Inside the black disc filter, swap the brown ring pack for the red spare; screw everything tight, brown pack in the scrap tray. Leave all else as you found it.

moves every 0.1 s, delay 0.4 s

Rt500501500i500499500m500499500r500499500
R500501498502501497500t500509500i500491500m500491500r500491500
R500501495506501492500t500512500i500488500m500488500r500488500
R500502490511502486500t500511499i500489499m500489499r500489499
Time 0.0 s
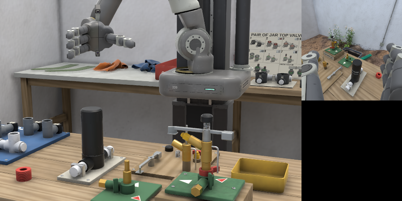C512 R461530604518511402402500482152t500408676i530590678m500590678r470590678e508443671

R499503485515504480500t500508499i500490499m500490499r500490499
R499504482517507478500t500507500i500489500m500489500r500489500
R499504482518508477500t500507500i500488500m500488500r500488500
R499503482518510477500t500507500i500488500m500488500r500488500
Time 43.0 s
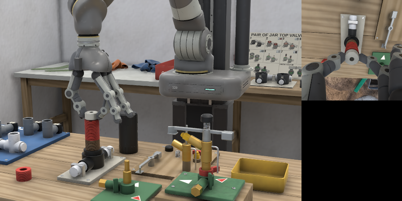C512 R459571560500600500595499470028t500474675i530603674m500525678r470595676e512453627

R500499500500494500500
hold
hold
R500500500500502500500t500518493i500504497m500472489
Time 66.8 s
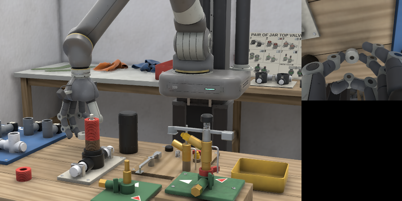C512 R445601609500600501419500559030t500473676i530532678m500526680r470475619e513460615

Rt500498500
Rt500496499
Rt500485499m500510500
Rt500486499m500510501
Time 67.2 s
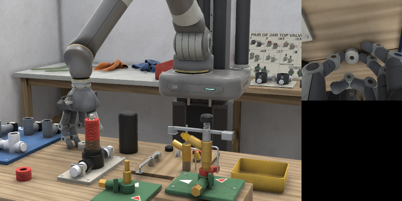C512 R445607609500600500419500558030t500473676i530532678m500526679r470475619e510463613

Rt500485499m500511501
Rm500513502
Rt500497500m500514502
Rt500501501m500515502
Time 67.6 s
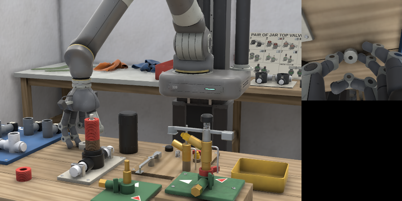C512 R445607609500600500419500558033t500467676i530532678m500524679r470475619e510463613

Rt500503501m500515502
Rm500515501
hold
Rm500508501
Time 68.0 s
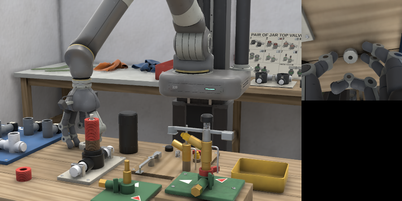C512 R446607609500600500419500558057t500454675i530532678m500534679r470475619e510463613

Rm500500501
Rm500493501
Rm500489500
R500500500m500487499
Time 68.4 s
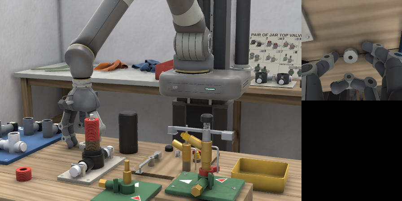C512 R446607609499600500419499558065t500456676i530532678m500544680r470475619e510463613

R501494499m500485498
R501483499m500489497
R500467500m500502499
R500454501m500509500
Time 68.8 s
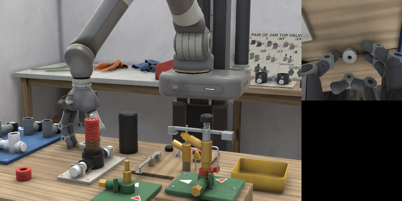C512 R445607609499600500419499558061t500456676i530532678m500541680r470475619e510463613

R500447499t500501500
R501445497m500508500
R503447490
R504451483500499500500
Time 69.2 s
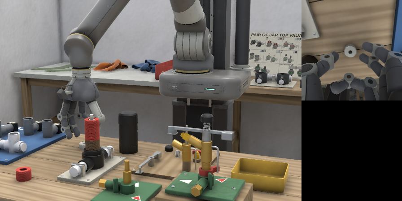C512 R445597609500600500419500558051t500456676i530532678m500530678r470475619e514459617

R506463478496496501500
R507475476491493501500
R507483474488490502500
R508488471487489504500
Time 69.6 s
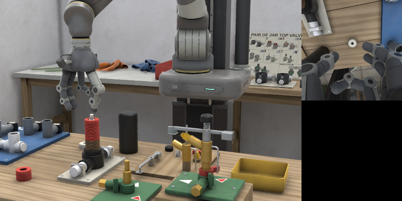C512 R446576607499600499419500558059t500457676i530532678m500539679r470475619e524449629

R510492467486489505500
R512496464486489505500
R511499462486490505500
R512500460486490506500
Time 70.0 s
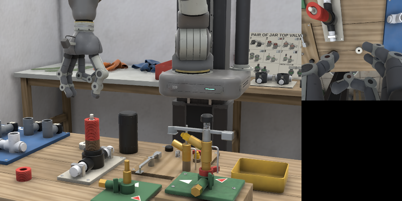C512 R449563595497599485412505548060t500457676i530532678m500540678r470475619e528444640

R512501461486490507500
R511502464486491507500
R508510470489493506500
R506519479492495504500
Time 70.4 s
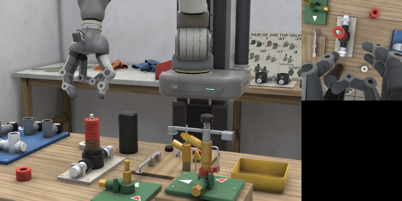C512 R454561578494593465405506532060t500457676i530532678m500540678r470475619e528442646

R504528489496497502500
R501531497498499501500e492509477
R500526500
R500517501
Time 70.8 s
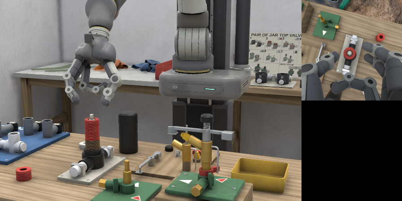C512 R459564563491585449402501519060t500457676i530532678m500540678r470475619e527442645

R499508501
hold
hold
hold
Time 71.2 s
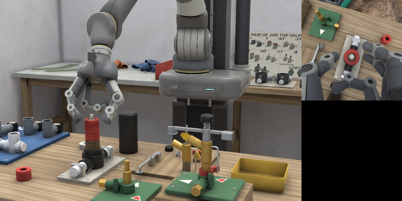C512 R459575561491584446401500517060t500457676i530532678m500540678r470475619e524446636

Rt500512500m500490500
Rt500514500m500491501
Rm500491501
Rm500491500
Rm500490499
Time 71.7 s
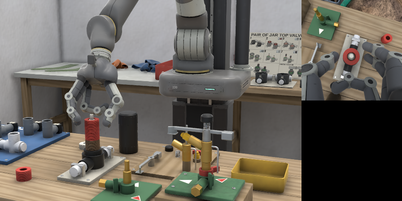C512 R459577561491584446401500517060t500457676i530532678m500540678r470475619e523447635

Rt500505499m500490499
Rt500507498m500489498
Rt500509497
Rt500510497m500490498
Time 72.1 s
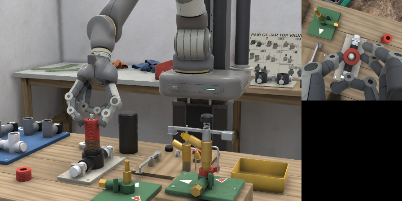C512 R459577561491584446401500517037t500469676i530532678m500529679r470475619e523447635

Rt500512497
Rt500512497
Rt500513497
R499499500
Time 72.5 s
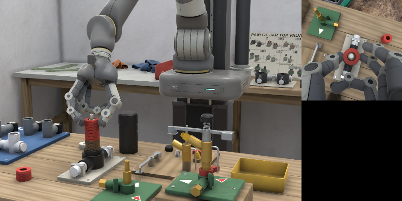C512 R459577561491584446401500517034t500470676i530532678m500527679r470475619e523447635

R499493500
R499485500
R497474501
R496467501
R493472502
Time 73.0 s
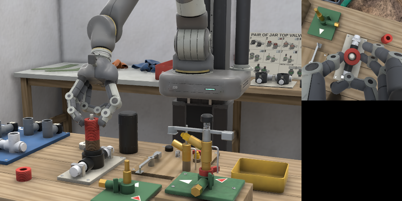C512 R460576561491584446401500517033t500472676i530532678m500528680r470475619e523446635

R492483502
R494492500
hold
hold
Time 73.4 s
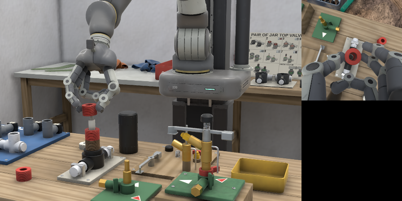C512 R458565562491583446401500517033t500473676i530532678m500530681r470475619e526443642

hold
R493498502500502501500
R485497504500503501500
R472500506501504501500
R461506508501505502500
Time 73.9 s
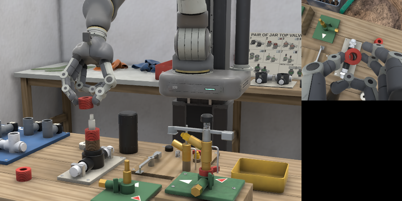C512 R456562562491584446401500517033t500473676i530532678m500530681r470475619e526443644

R454512510501505502500
R453516511500506502500
R458526510500505503500
R467536507500504502500
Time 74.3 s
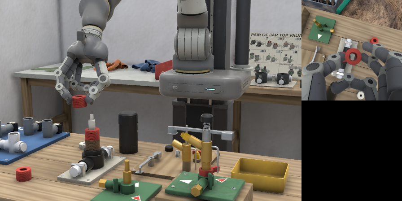C512 R450561563487584447402499521033t500473676i530532678m500530681r470475619e525443642

R479545504500503501500e474523473
R490550502e475524475
R497552501e476524478
R500550501
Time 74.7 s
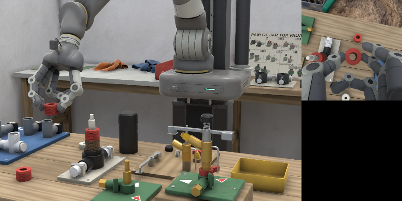C512 R430569568481584449404496528033t500474676i530532678m500530681r470475619e515450631

R501541501
R502529500
R502519500
R501513500
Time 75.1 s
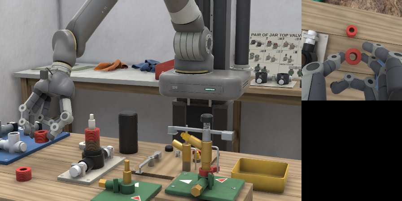C512 R423590569480584450405495531033t500474676i530532678m500530681r470475619e503460620

R500507500
R500502500
hold
hold
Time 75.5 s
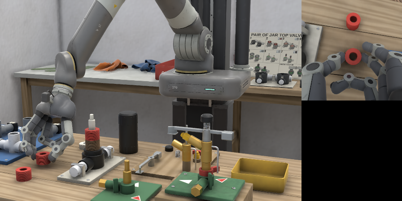C512 R424604569479584449405495531033t500474676i530532678m500530681r470475619e497468614

Rt500486500m500510500
Rt500485500
Rt500485499m500511500
Rt500485499m500508499
Rt500493500m500503499
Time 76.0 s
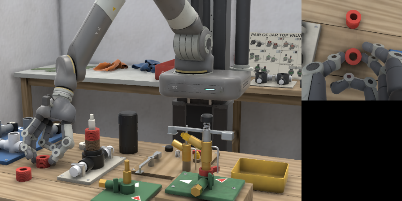C512 R424606569479584449405495531033t500474676i530532678m500530681r470475619e497469613

Rt500498500m500500498
hold
hold
Rm500500499
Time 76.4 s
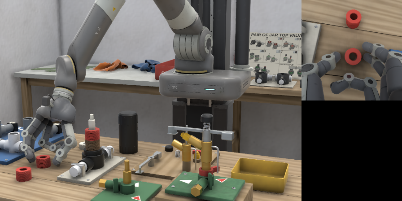C512 R424606569479584449405495531059t500459676i530532678m500541681r470475619e497469613

Rt500501500
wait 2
R500492500
R500482500
R501467501
R501455501
R500448500
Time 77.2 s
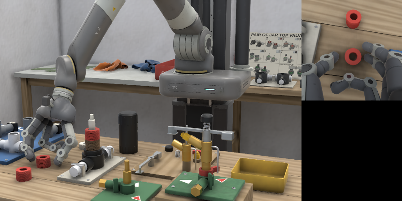C512 R424606569479584449405495531060t500457676i530532678m500540678r470475619e497469613

R501446499
R505447498
R513449496
R527458493500497499500
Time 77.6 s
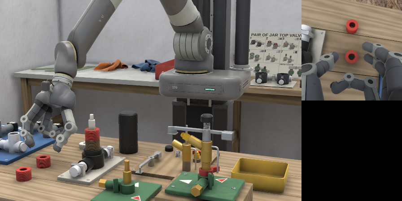C512 R424593569479584449405495531060t500457676i530532678m500540678r470475619e502461620

R539470491500494498500
R546484489500493498500
R550495488499494497500
R548504489499494497500
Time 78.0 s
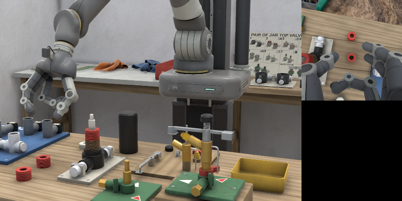C512 R426570568479583449405495531060t500457676i530532678m500540678r470475619e514450631

R540511491500494498500
R527523494500496498500
R515535496e495508478
R506539498
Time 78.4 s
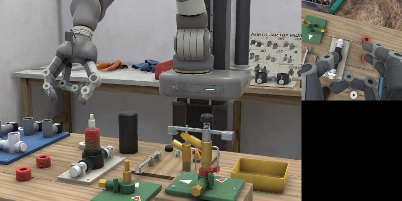C512 R446561564485583447403498523060t500457676i530532678m500541678r470475619e524444641

R502536500
R499526501
R499517501
R501508500
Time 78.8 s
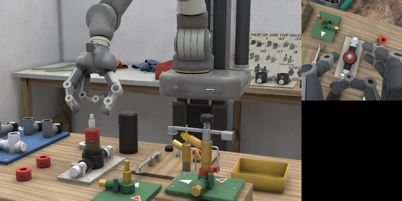C512 R459571561490584446401500517060t500457676i530532678m500541678r470475619e524445639

hold
R500500501
hold
Rt500512500m500490500
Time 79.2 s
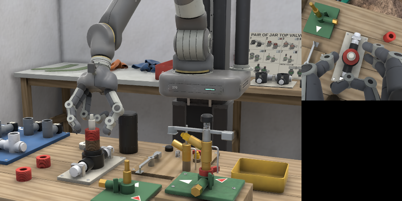C512 R459583561491584446401500517060t500457676i530532678m500541678r470475619e520449630

Rt500514500m500492501
Rt500513500m500492501
Rm500492501
Rm500491500
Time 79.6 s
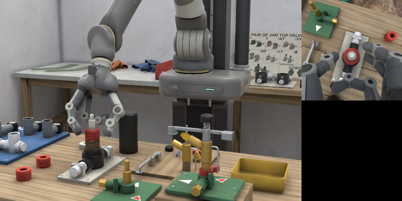C512 R459584561491584446401500517060t500457676i530532678m500540678r470475619e520449630

Rt500504500m500490499
Rt500505500m500489498
Rt500507500m500489498
Rt500509499
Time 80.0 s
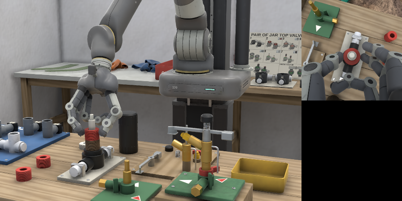C512 R459584561491584446401500517037t500469676i530532678m500530679r470475619e520449630

Rt500510498
Rt500511497
Rt500511496
hold
R499499500
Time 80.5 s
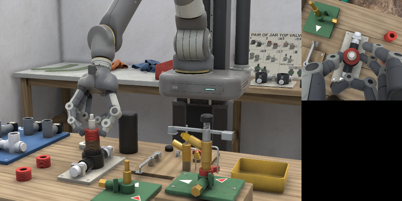C512 R459584561491584446401500517034t500470677i530532678m500528680r470475619e520449630

R499495500
R499487500
R499474500
R499464500
R498461501
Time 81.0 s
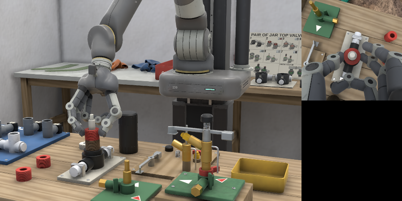C512 R460583561491584446401500517033t500471676i530532678m500528680r470475619e520449630

R496465503
R495474505
R496485505500500500500
R497494503
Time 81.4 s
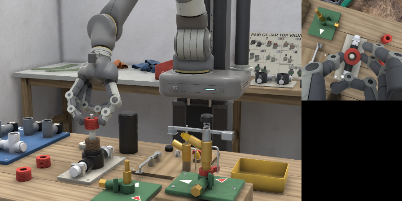C512 R460574561491584446401500517033t500472676i530532678m500528680r470475619e523445637

hold
R499500500
hold
R499499501500501500500
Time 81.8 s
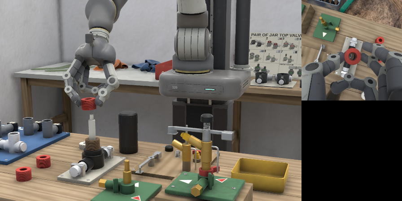C512 R458563563490584446402500517033t500472676i530532678m500529680r470475619e526442646

R496497505500502500500
R490497511501503501500
R481500522501505501500
R473505531501507502500
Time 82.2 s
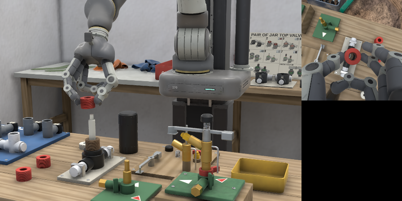C512 R457562564490584446402500517033t500472676i530532678m500529680r470475619e526442646

R468510536500508502500
R468515537500508502500
R471525533501508502500
R476535528501507502500
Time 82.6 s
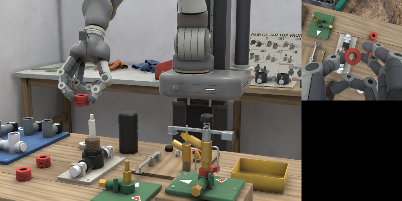C512 R451562571486584448403498524033t500472676i530532678m500529680r470475619e526442648

R484545518e474516469
R491551510e471521463
R497553504
R500551501
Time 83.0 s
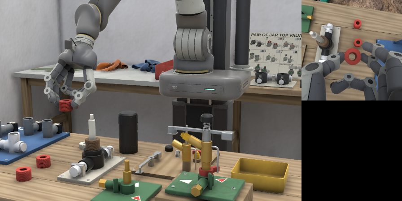C512 R437570586478584450406496535033t500472676i530532678m500529680r470475619e521443646

R501542500
R501530499
R501520499
R501514500
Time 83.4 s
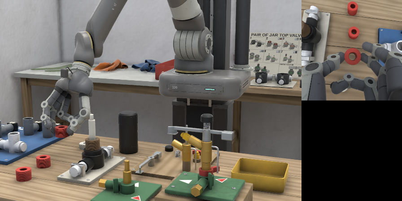C512 R434593590476584451407495537033t500472676i530532678m500529680r470475619e508452631

hold
R500501500
hold
hold
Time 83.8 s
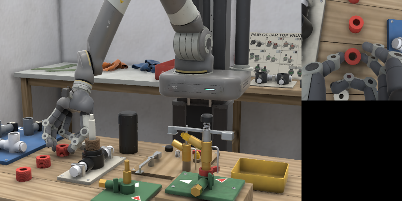C512 R434605590476584451407495537033t500472676i530532678m500529680r470475619e500461621

Rt500486500m500510500
Rt500484500
Rt500484500m500510500
Rt500486499m500509499
Rt500495500m500504498
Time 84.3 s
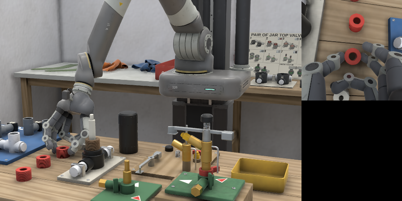C512 R434606590476584451407495537033t500473676i530532678m500529680r470475619e500463619

Rt500499500m500501498
Rt500502501
Rt500502500
hold
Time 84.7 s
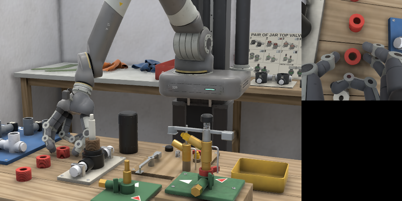C512 R434606590476584451407495537059t500457676i530532678m500539680r470475619e500463619

Rt500501500
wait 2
R500493500
R500484500
R500470500
R501459500
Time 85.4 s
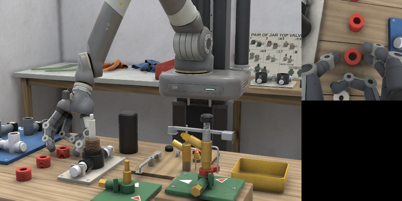C512 R434606590476584451407495537060t500457676i530532678m500540678r470475619e500463619

R500452500
R500450499
R502449496
R506450492
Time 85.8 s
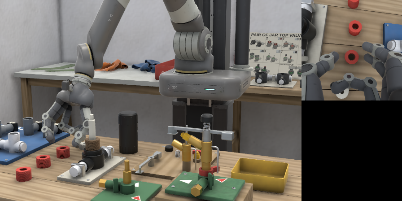C512 R434597590476584451407495537060t500457676i530532678m500540678r470475619e503457624

R514457484502498498500
R521466475505495497500
R526478466507493496500
R530489462508492496500
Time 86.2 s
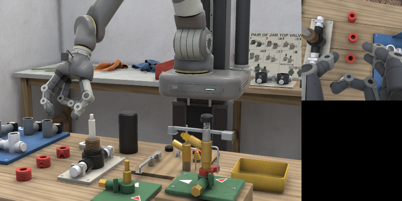C512 R435574589475583451407494537060t500457676i530532678m500540678r470475619e515446640

R532498461508492496500
R530505463508492495500
R525517469506493496500
R519530477503495497500
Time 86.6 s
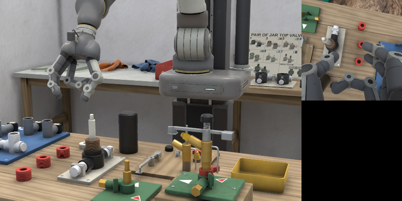C512 R443562579482587454405496531060t500457676i530532678m500540678r470475619e525442648

R511540487501498498500e495514469
R504545496
R501541500
R500533501
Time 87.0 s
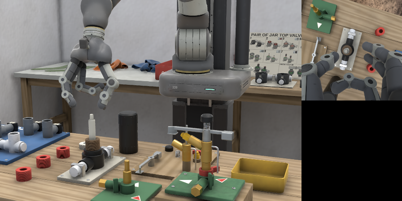C512 R457567563492593464402499518060t500457676i530532678m500540678r470475619e528445637

R500524502
R500515501
R500507500
hold
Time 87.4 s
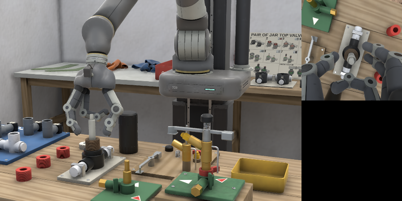C512 R459583560494593465401500517060t500457676i530532678m500540678r470475619e524451625

hold
hold
Rt500514500m500492501
Rm500491501
